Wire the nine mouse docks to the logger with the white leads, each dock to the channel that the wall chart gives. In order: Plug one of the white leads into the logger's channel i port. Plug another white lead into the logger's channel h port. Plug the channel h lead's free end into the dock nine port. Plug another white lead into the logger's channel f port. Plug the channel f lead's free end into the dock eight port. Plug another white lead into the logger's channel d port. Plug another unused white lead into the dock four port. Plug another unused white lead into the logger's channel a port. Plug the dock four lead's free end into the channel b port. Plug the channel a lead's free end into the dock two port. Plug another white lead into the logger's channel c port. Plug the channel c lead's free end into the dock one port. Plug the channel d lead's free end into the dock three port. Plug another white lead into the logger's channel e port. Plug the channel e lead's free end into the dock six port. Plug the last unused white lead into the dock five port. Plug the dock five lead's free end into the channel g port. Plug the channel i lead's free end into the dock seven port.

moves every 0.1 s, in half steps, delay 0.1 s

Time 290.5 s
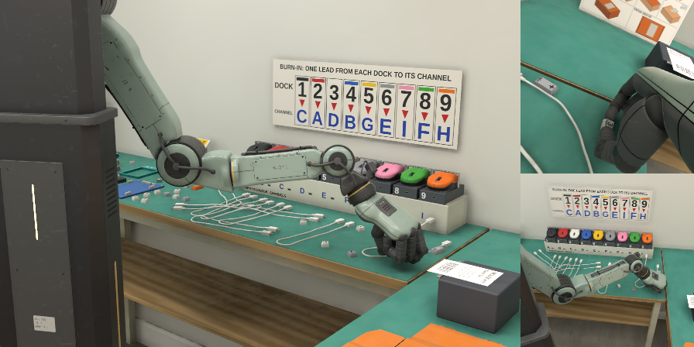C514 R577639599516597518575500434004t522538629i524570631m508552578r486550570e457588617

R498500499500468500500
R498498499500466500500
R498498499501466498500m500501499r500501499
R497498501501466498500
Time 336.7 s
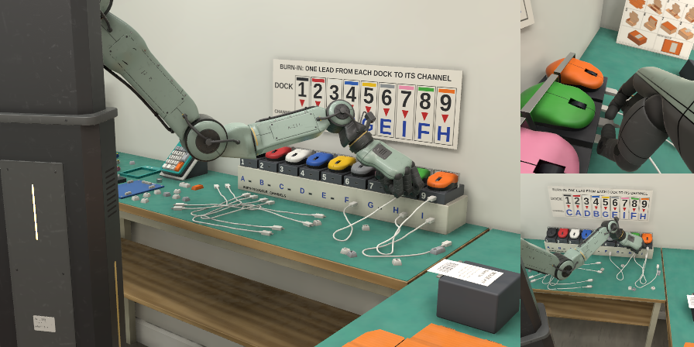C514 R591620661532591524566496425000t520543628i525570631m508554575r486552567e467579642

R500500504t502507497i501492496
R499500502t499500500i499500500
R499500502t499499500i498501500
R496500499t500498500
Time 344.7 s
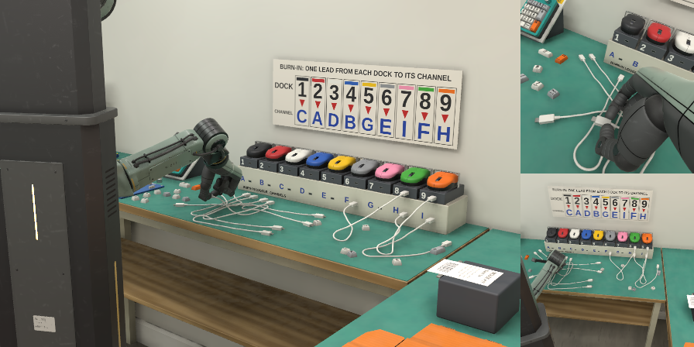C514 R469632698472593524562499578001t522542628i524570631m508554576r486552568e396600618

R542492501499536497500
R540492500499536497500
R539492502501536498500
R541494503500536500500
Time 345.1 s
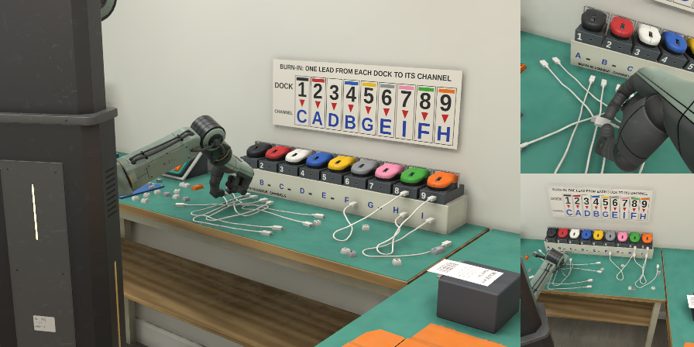C514 R479631698480593531581498558001t522542628i525569631m508554576r486552568e396600617

R542494501498536499500
R542496501499536497500
R541500503499536497500
R541502503499536497500
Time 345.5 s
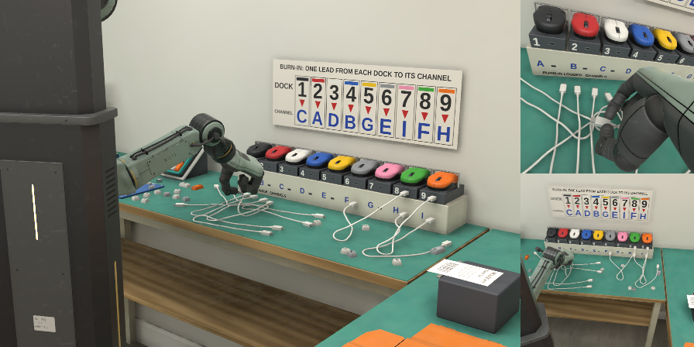C514 R489630699490593534594498534001t522542628i525569631m508554576r486552568e399600618

R541504503499536497500
R541506503498536499500
R541504503500536500500
R539506502501536498500
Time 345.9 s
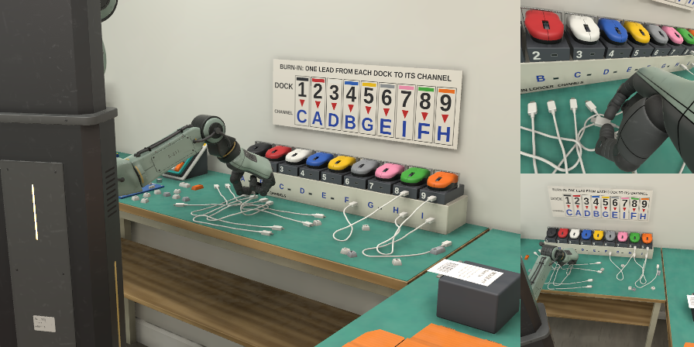C514 R498631699499593536600498507001t522542628i525569631m508554576r486552568e403601621

R541506503499536497500
R541506503498538499500
R541504503498536499500
R541506503498536499500
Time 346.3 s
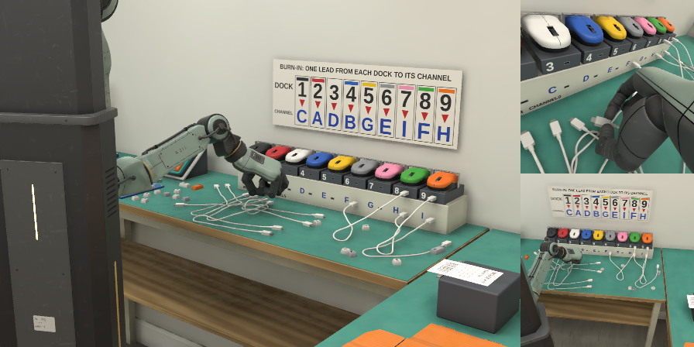C514 R508632700510593534598497479001t522542628i525569631m508554576r486552568e410601626

R541506503498536499500
R540504505498536499500
R542504506498536499500
R542506506498536499500
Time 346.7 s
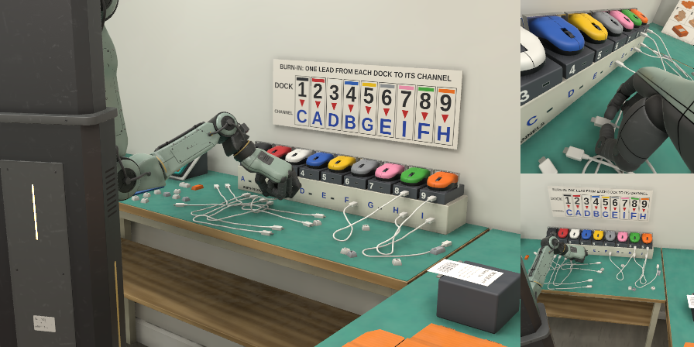C514 R518633700520593530588496453001t522542628i525569631m508554576r486552568e418600635

R540506505498536499500
R538504503498534499500
R534502503498528499500
R525502502500520500500
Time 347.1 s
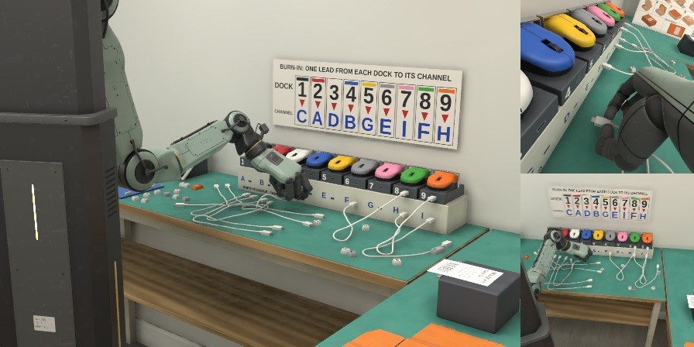C514 R526635701527593523573496432001t522542628i525569631m508554576r486552568e427597644

R513502502500510500500t504518491i503482488r500500499
Rt503514494i502486491m500501498
Rt502509496i501490493r500501498
Rt502508496i502491494r500500499
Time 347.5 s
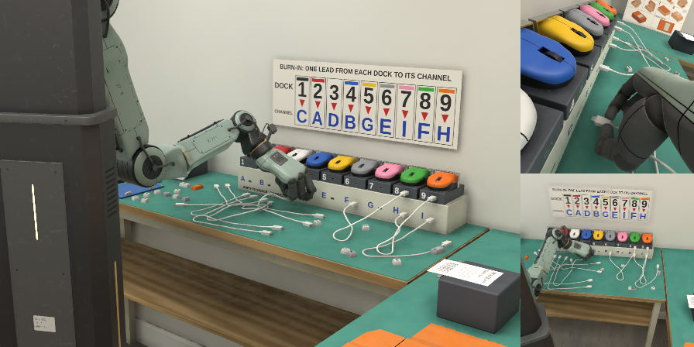C514 R528635701528593522570496429002t523542628i525569631m508555574r486553566e429596646

Rm500500501
Rr500499501
hold
hold
hold
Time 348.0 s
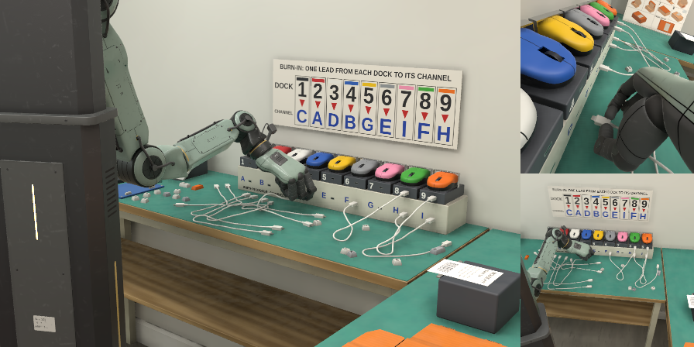C514 R528635701528593522570496429002t524541628i525569630m508555575r486552567e429596646

R508500510504494498500
R517502518508488495500
R515502517
R511500512t501511496i502489494
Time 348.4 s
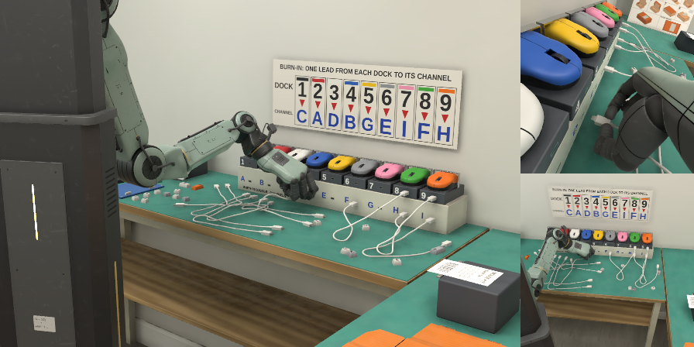C514 R530635704528592526574496433002t524541628i525569630m508555575r486552567e429596646

R510498511t501510496
R506500509t501508497i501491495
R505500508
R505500508t501509496i500490494
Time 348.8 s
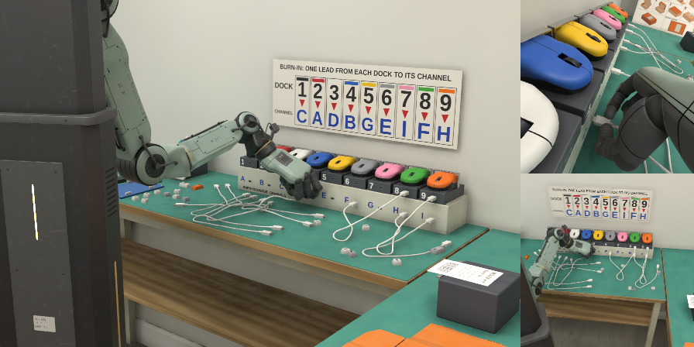C514 R532635706529592526574496433002t523541628i526569631m508555575r486552567e431595647

Rt502512495i502488493
Rt502514494i502486492
Rt503516493i503484491
Rt503518491i503483489
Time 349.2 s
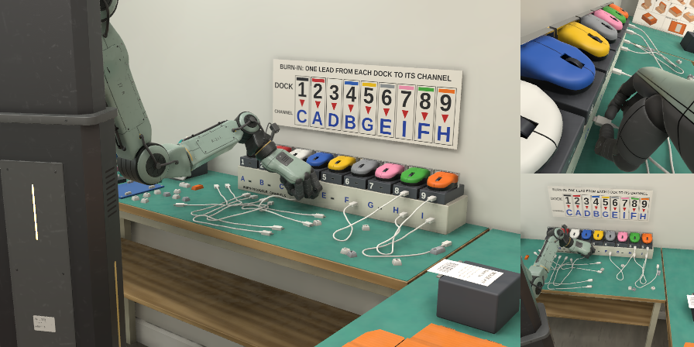C514 R532635706529592527574496433002t522541628i524569630m508555575r486552567e431595648

R503500502t503520490i504481488
R504500505t503519490i502480487
R505500508499498502500
R506500509
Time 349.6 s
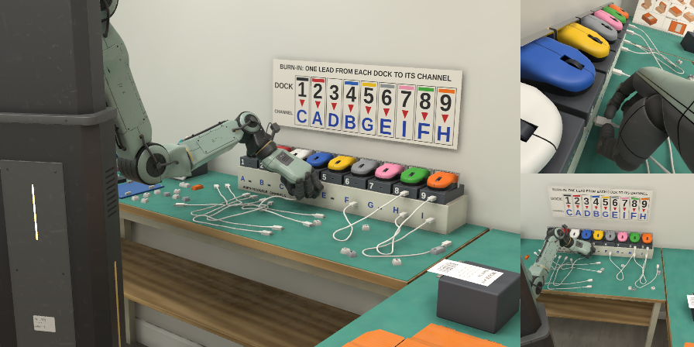C514 R533635706529592527574497433001t521542628i525570631m508555575r486552567e431595648

R508500510
R508502513
R508502513
hold
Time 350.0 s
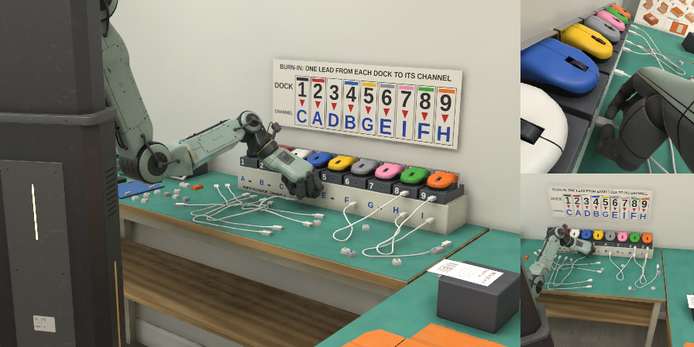C514 R533635707528592526574497433001t521542628i525570631m508555575r486552567e432595649

R506500509
hold
hold
R503502507t503510496i502489494
R502502504t501500500i500499500
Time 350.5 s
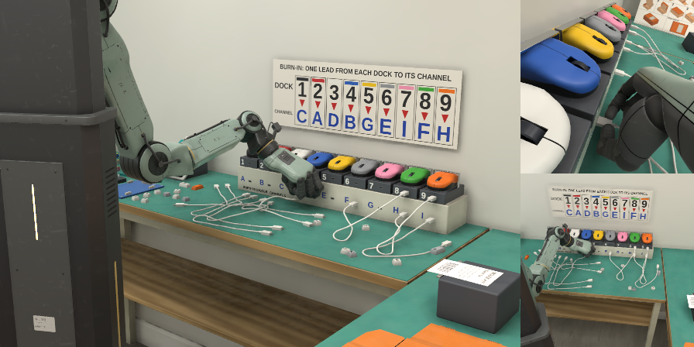C514 R533635707528592527574497433001t521542628i525570631m508555575r486552567e432595649

R501502503t500499500i500501500
R500500500t500499500
R498500499t500499500i500501500
R497498498t500499500i500501500
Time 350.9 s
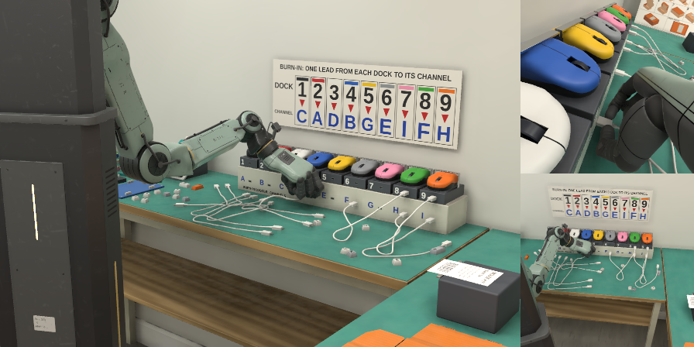C514 R533635707528592527574497433004t521540628i524571631m508555575r486552567e432595649

R497488498t500497500i500503500
R493480496t500497500
R479482496502492501500i499503499m500499503r500499503
R460490495501482503500t501500500i499501499m500498508r500497507
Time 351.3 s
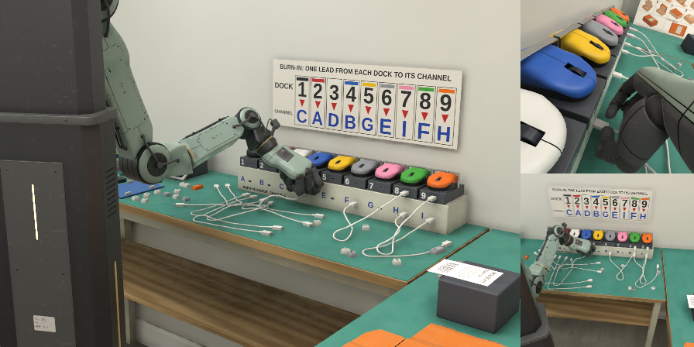C514 R530631706526592528577498436008t521537628i524575631m508554577r486551569e430596647

R443496496499474502500m500498509r500497509
R428502496498468503500m500499509r500498508
R425504494499466504500m500500506r500500506
R429504495501466503500t501500500m500500503
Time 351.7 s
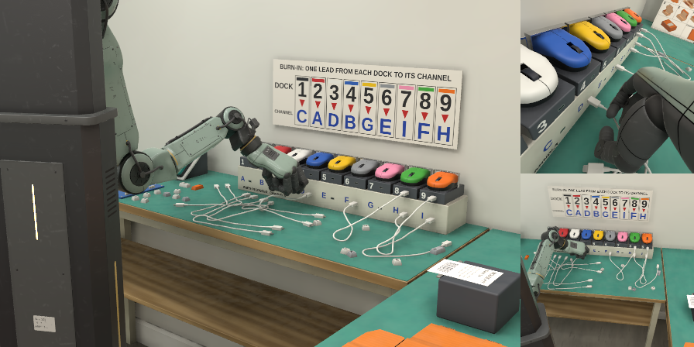C514 R516631706518593532589498454006t522538628i524575630m508552587r486548578e419599637

R443504496501472503500m500500502r500500502
R458502499501480503500m500500502
R478500500
hold
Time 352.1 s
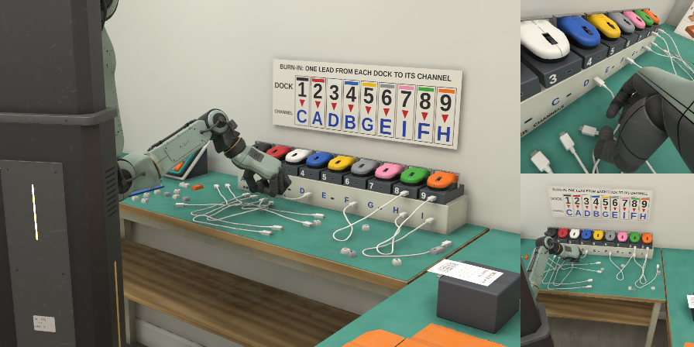C514 R506632705512593534595499468007t522538628i524575630m508552589r486548580e413601630

R500502500
hold
R501504503
R505520515
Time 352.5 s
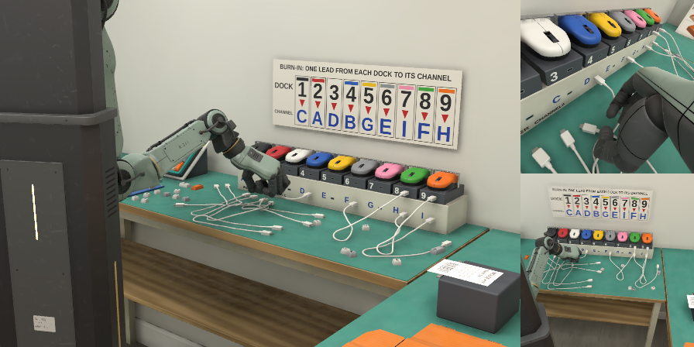C514 R506633706512593534595500468007t522538628i524575630m508552590r486548580e413601630

R509538527500504500500
R508546524
R506540513
R502522504500500500500
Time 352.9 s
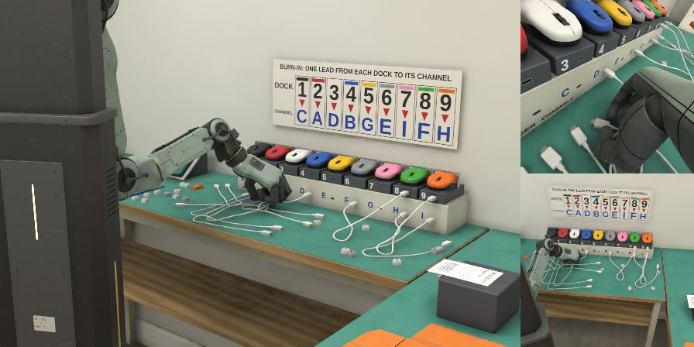C514 R508641710512593534594500466007t522538628i524575630m508552590r487548580e415600633

hold
hold
Rt500501500i500498500
Rt500504500i501495500
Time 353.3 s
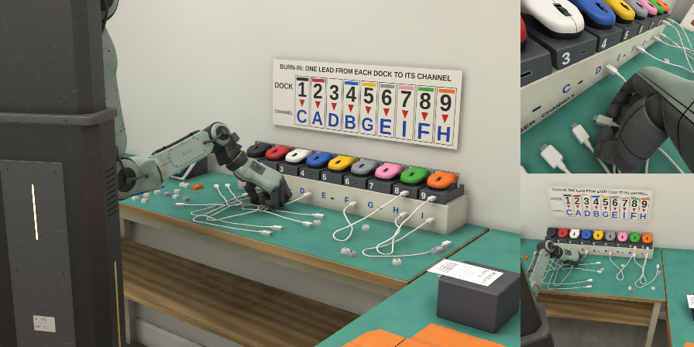C514 R508642710512593534594500466006t522538628i524574630m508552590r486548580e415600633

R503500499
Rt500504500i501495500
R500500500t500502499i500497499
R500498500t501510495i502489494m500500497r500500497
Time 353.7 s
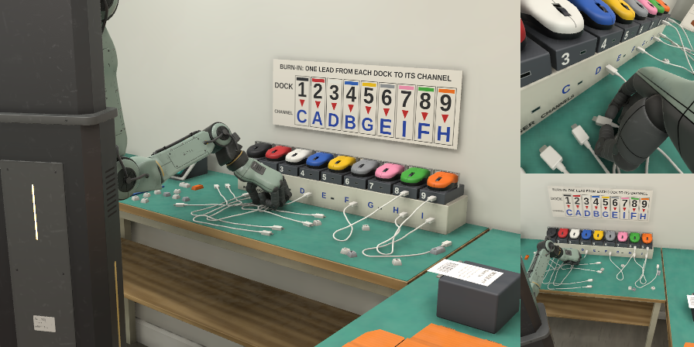C514 R508642710512593534594500466002t522541629i524570631m508552590r486548579e415600633

R500490500t502518490i503482489m500499496r500500496
R500478500500502500500t503520489i504481488
R508470495500506500500i503481488m500500496r500500497
R520464491498512499500m500500496r500500497
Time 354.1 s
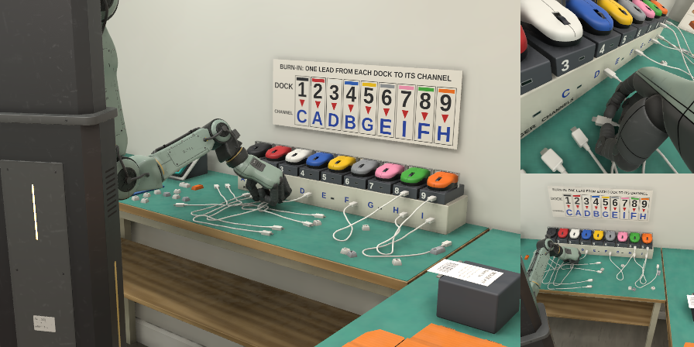C514 R509638710513593534593500464000t522543627i525570630m508551585r487548575e416600633

R532462487498520499500m500500496r500500497
R541460484499526497500m500500496r500501497
R545462482497530498500m500500496r500501497
R548462481497532498500
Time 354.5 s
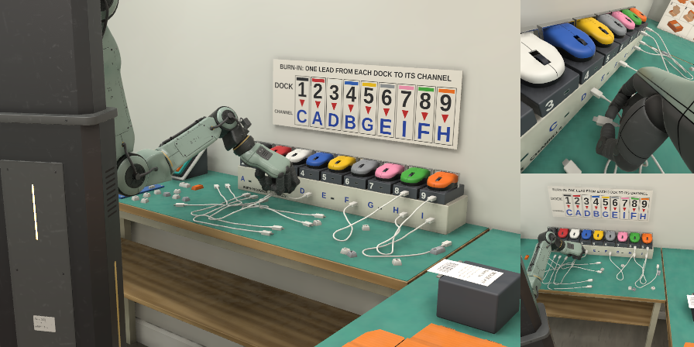C514 R517629706520593530585498447000t521543627i524569630m508552580r486549572e422599640

R545464482497530498500m500501497r500501497
R541466484497528498500
R532474487497522498500
R524480492498516499500m500502498r500502498
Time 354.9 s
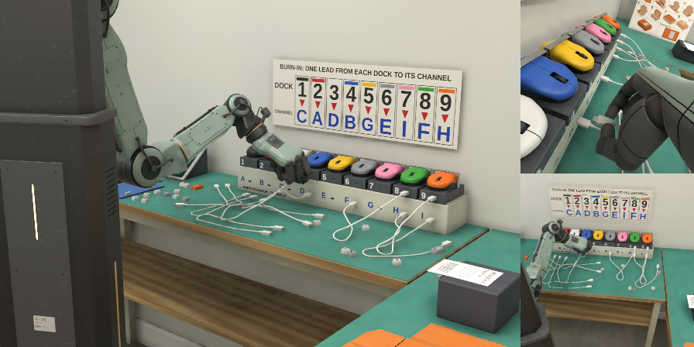C514 R527622702527593523572496431000t522543627i524569630m508553577r486550569e429596647

R513490494
hold
hold
hold
R508502510506502502500
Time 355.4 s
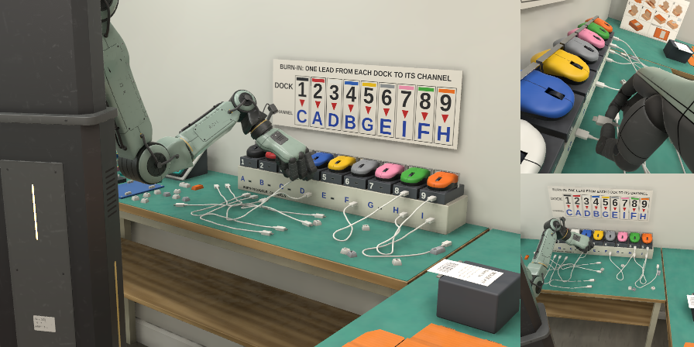C514 R528621701528593522570496429000t522543627i524569630m508555575r486552567e431595648

R516502520511502505500
R516502520
R512500515503500502500
R507500512
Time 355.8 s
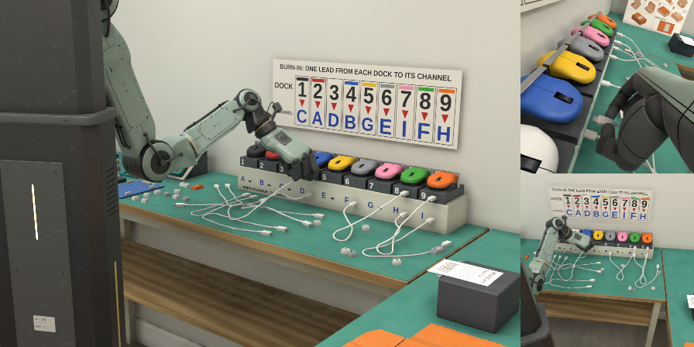C514 R531621705526593527569501428000t522543627i524569630m508555575r486552567e434593651

R505498508
R506498506
R506498506
hold
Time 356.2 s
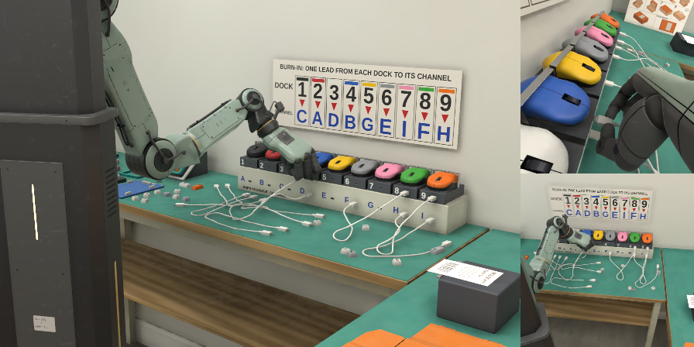C514 R532621706526593527569502428000t521543627i524569630m508555575r486552567e435593652

hold
R504500505504502498500
R505502508508502495500
R506500509
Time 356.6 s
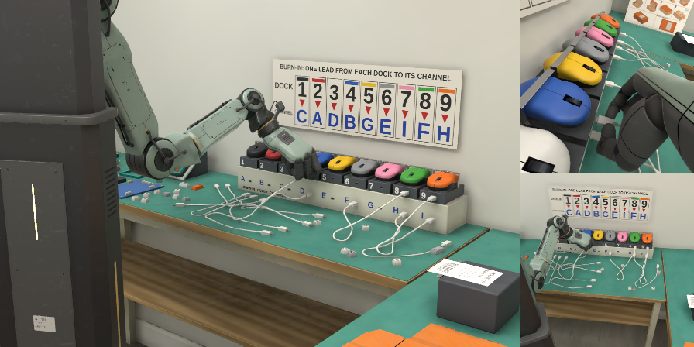C514 R533622707527592529568502427000t521543627i524569630m508555575r486552567e435593651

R508500510
R510500514501500498500
R510500514
hold
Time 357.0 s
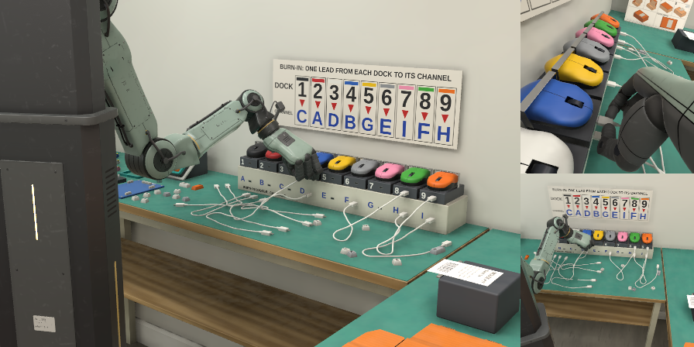C514 R533622708528591530568503427000t520543627i524569630m508555575r486552567e435593652

hold
R505500508t503510496i502490495
R502500504t500501500i500499500
R499500502t500499500i500501500
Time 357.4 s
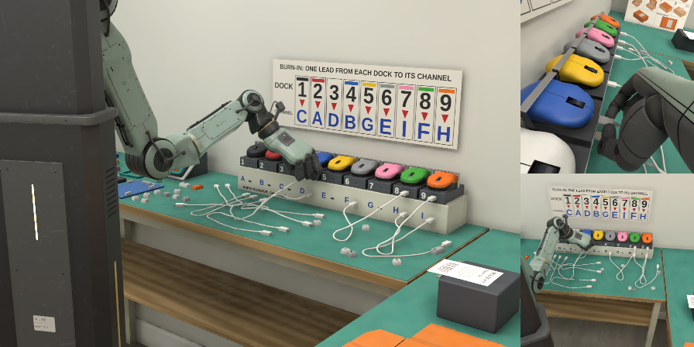C514 R533621708529591530568503427000t520543627i524570630m508555575r486552567e435593651

R498500499
Rt500499500
R497498498t500499500i500500499
R497488498t500498500i500502500
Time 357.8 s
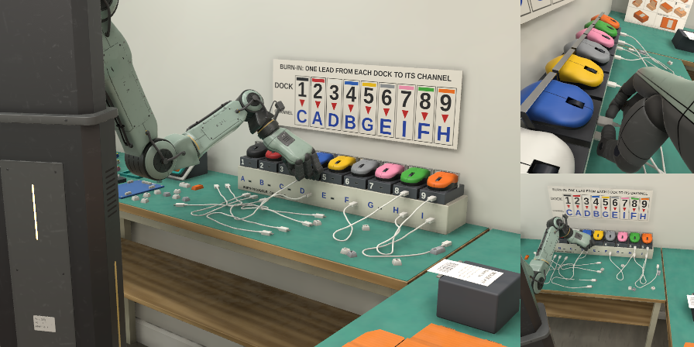C514 R533621708529591530568503427003t520541628i524572630m508555575r486552567e434593651

R495478497t500498499
R482472498i500501500
R465476499497500501500t501500501i500501500m500499505r500498504
R442486505t502500501m500499507r500497507
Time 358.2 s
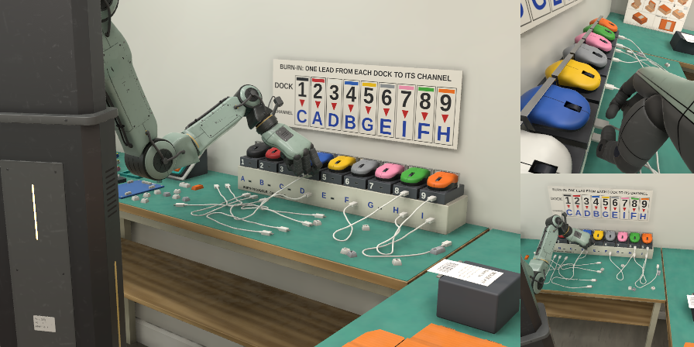C514 R530617707528591530569502427006t520539627i524573630m508554575r486552567e433594651

R420496513496498502500t502499501m500500507r500497509
R414500530m500500507r500498508
R418500545496498502500t501499501m500500506
R422502554m500499506r500500503
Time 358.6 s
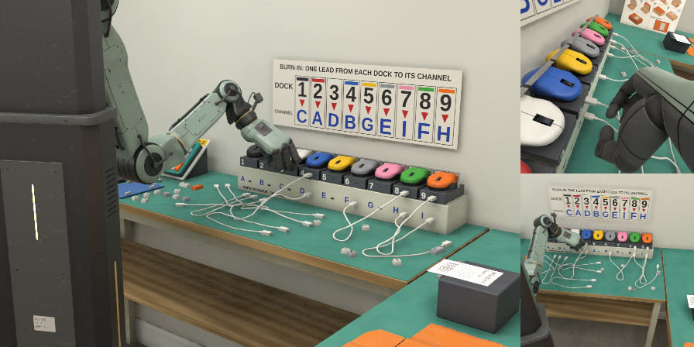C514 R511615713528592528569501428006t522538628i524574630m508553586r487548578e426595651

R425504556498498503500
R426518555498498503500
R431534548r500500501
R440554537499498502500
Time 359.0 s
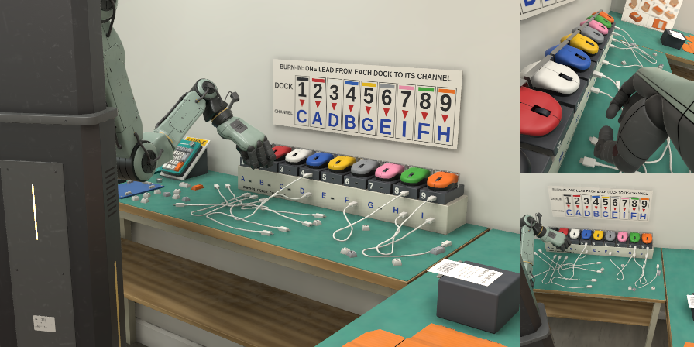C514 R495619724527593526570500428006t522538629i524574630m508553589r487548579e421595654

R452564526
R465556518499500502500
R476540511499500502500
R487522506
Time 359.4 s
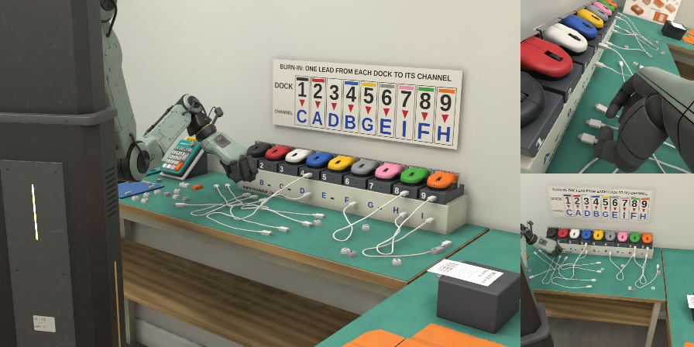C514 R487630729526593525570500429006t522538629i524574630m508553589r487548580e418596654

hold
hold
hold
R512518510
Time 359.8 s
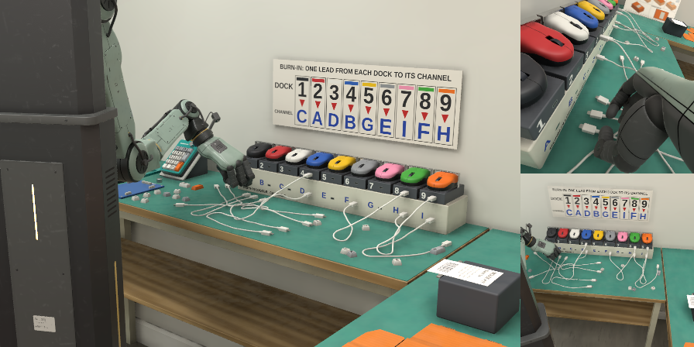C514 R486632729526593525570500429006t522538629i524574630m508553589r487548580e418596654

R520536520
R519540519
R510534511500498500500
R496518509500490500500
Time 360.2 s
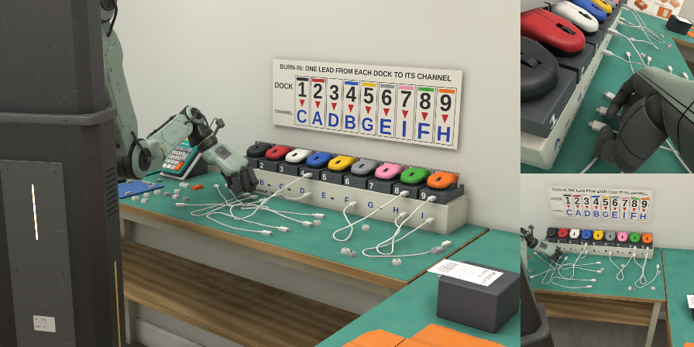C514 R490640733525593525571500429006t522538629i524574630m508553589r487548580e420594657

R486504510500484500500
R481500511500480500500
R481502511500480500500
R490506505
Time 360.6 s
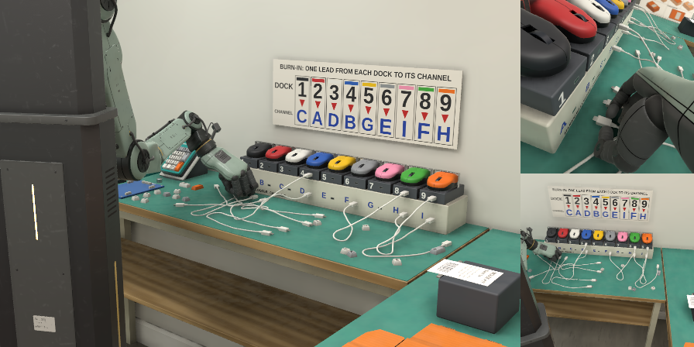C514 R486641735522594528579500438006t522538629i524574630m508553589r487548580e418596654

R500510500
R503508499502502501500
hold
hold
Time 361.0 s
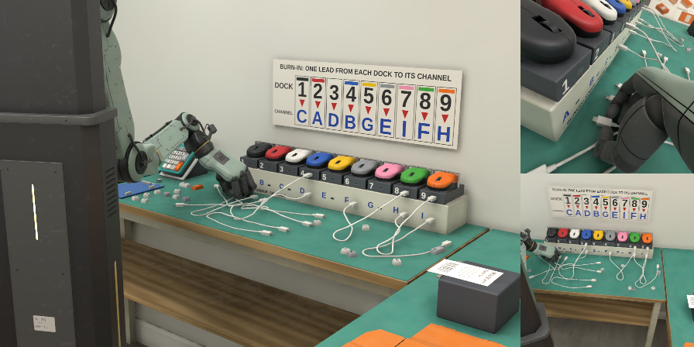C514 R486642735521593529580500440007t522538628i524574630m508553589r487548580e418596653

R501504498
hold
Rt500502500i500498500
R503504499t500505500i500495500
R504506498
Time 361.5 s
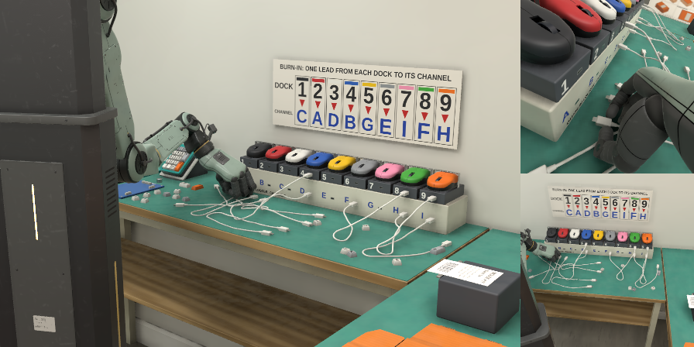C514 R486642735521593529580501440004t522539629i524571631m508553589r487548580e418596653

Rt500499500i500495500
Ri500498500
R504506498t501508496i502493496m500500498r500500498
R503502499t502517493i503487492m500500496r500500496
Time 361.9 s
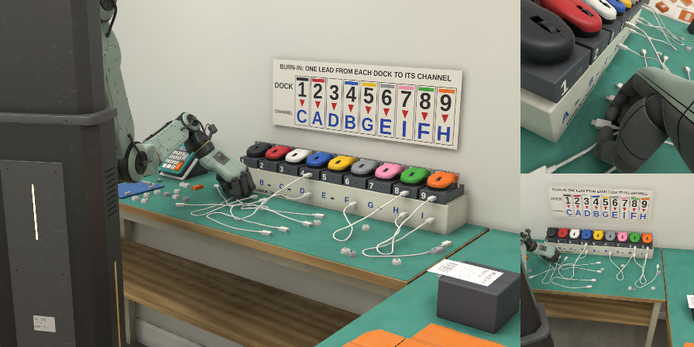C514 R486642735521593529580501440004t522538628i525568630m508553589r487548580e418596653

R501492498t503523490i504482489
R501480498m500500496r500500496
R499474502499504497500t502521489i503481488m500500496r500500497
R497476505498510496500m500500496r500500497
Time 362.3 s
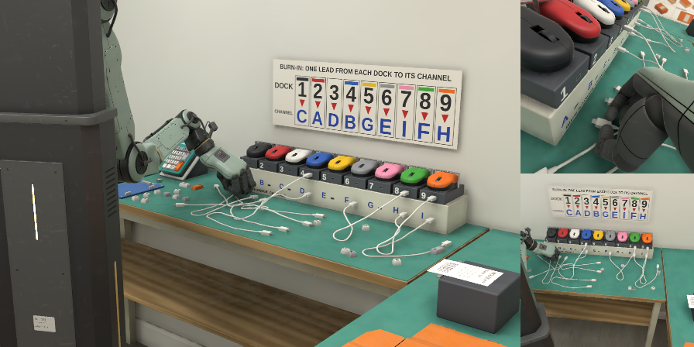C514 R486638735522593528579500439001t522541629i524568631m508553584r487548574e418596654

R497480508495514497500m500500496r500501497
R499484509495516497500m500500496r500501497
R497490508497516498500
R497494505497512498500m500500497r500501497
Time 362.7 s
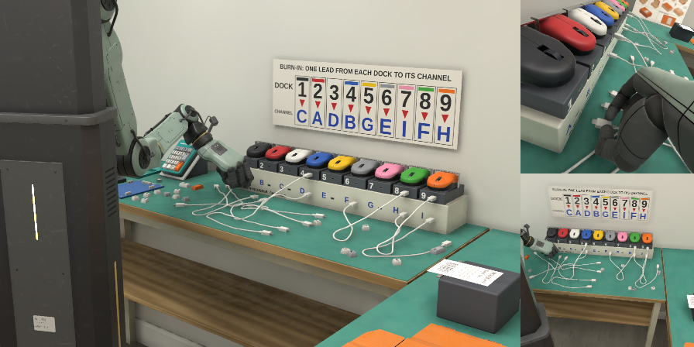C514 R486635736528593522571496429001t522541629i524568631m508553579r487549571e419593660

hold
Rm500501498r500501497
hold
Rm500501499r500502499
R503500502503500499500
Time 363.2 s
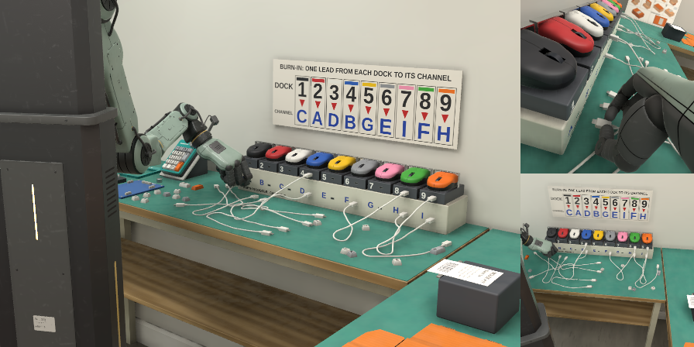C514 R485634737528593521570495429002t522541629i524568631m508554576r486551568e419593662

R511500509506502499500
R518498516508504498500
R517498518
R513500513
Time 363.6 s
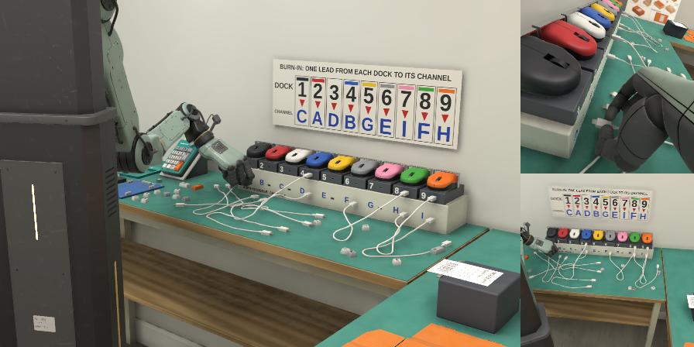C514 R488634739530592525569497427002t522541629i524568631m508554576r486552568e420592664

R508498510
R505500508
R506500506
R506500506
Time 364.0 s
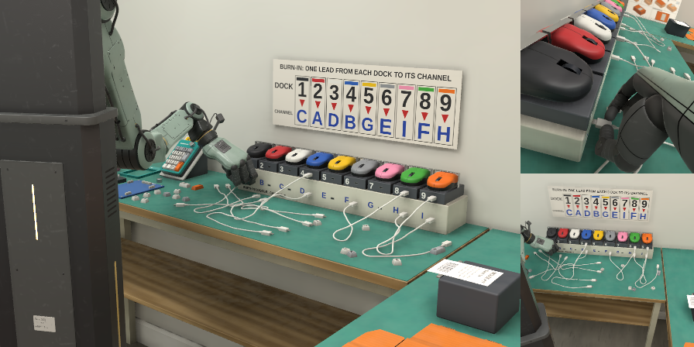C514 R490634741530592525569497427002t522541629i524568631m508554576r486552568e421591666

hold
hold
R504500505501500498500
R506500509499502497500
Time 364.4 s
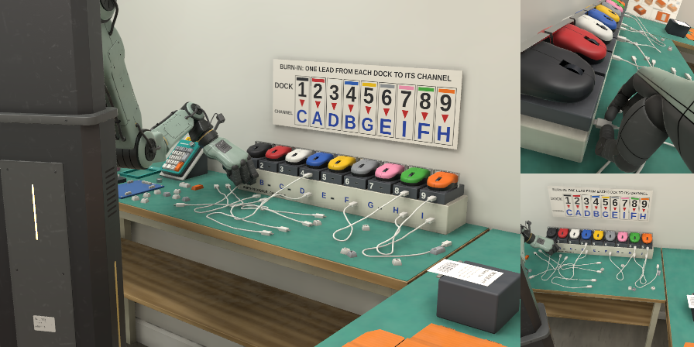C514 R490634742530592525569497427002t522541628i524568631m508554576r486552568e421591666

R508500510
R508500510
R510500511
R508500513
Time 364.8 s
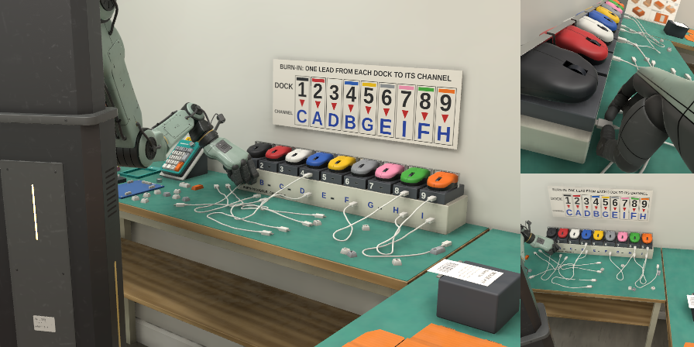C514 R491634742531592524568496427001t520541628i524568631m508554576r486552568e422590667

R506500509
hold
hold
hold
